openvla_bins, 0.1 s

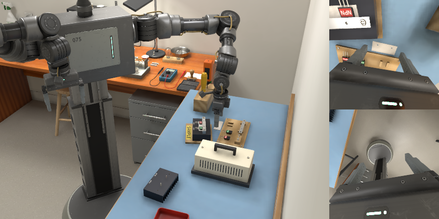R -356 -22 1253, 2 85 52, -91 23 -35, 110. L 256 46 1644, 2 85 53, 33 -50 80, 88. Base. Camera 941, -1 -85 -52

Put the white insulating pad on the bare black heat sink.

128 128 128 128 128 128 255 128 130 129 128 128 128 205 128 128 128
